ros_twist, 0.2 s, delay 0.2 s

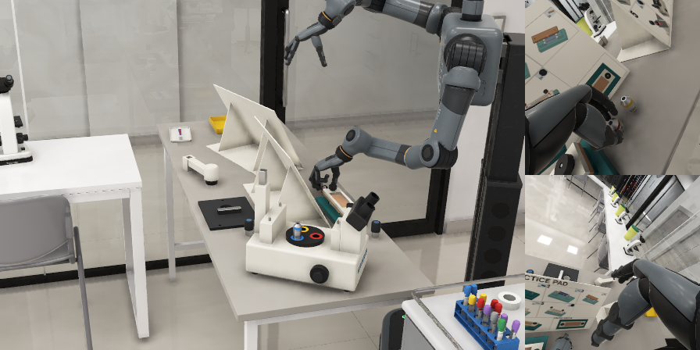R 563 68 493, 0 0 -100, 100 0 0, 96, tips 17 -13 122, 29 106 123, 6 107 125, -18 107 121. L 482 17 33, 0 -2 -100, -100 -1 0, 29, tips 17 -26 123, 26 -71 125, 6 -71 124, -13 -40 66. Base. Camera 279 2343 1059, 17 -90 -39, -98 -19 2

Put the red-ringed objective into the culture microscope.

right_twist: {linear: {x: 0.000, y: 0.000, z: 0.000}, angular: {x: 0.00, y: 0.00, z: 0.00}}
right_gripper: {position: 0.096}
right_thumb: {thumb_x: 0.000, thumb_y: 0.000, thumb_z: 0.000}
right_index: {index_x: 0.000, index_y: 0.000, index_z: 0.000}
right_middle: {middle_x: 0.000, middle_y: 0.000, middle_z: 0.000}
right_ring: {ring_x: 0.000, ring_y: 0.000, ring_z: 0.000}
left_twist: {linear: {x: 0.000, y: 0.004, z: -0.003}, angular: {x: 0.00, y: 0.00, z: 0.00}}
left_gripper: {position: 0.026}
left_thumb: {thumb_x: 0.000, thumb_y: -0.001, thumb_z: 0.001}
left_index: {index_x: -0.001, index_y: 0.008, index_z: 0.000}
left_middle: {middle_x: 0.000, middle_y: 0.007, middle_z: 0.000}
left_ring: {ring_x: 0.000, ring_y: 0.000, ring_z: 0.000}
cmd_vel: {linear: {x: 0.000, y: 0.000}, angular: {z: 0.00}}
